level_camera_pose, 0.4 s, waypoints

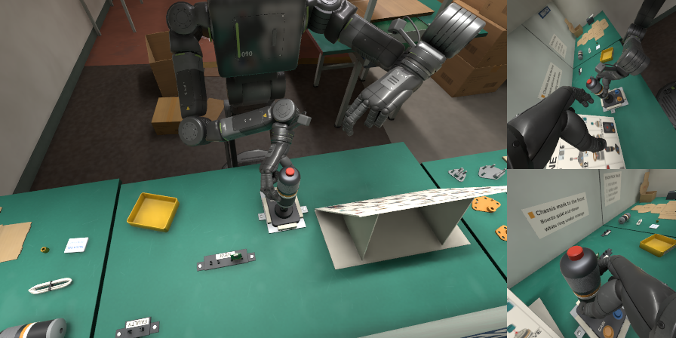R 77 596 358, 39 71 -59, -84 0 -55, 53, tips 15 12 125, 24 79 126, 6 80 125, -10 40 66, -22 39 59. L 257 414 439, 0 100 0, 91 0 42, 75, tips 15 -2 124, 23 -92 125, 6 -92 125, -10 -40 66, -22 -39 59. Base. Camera 734, -2 81 59, 100 2 0
R519649340539571441416500445053t500500500i500500500m500500500r500500500l500500500 L564604360500600500591500542075t500500500i500500500m500500500r500500500l500500500 B500500500

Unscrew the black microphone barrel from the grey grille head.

R519649339561571465450500413034t502531494i499485497m500484496r500500496l501501496 L564604360500600500591500542076l500500499
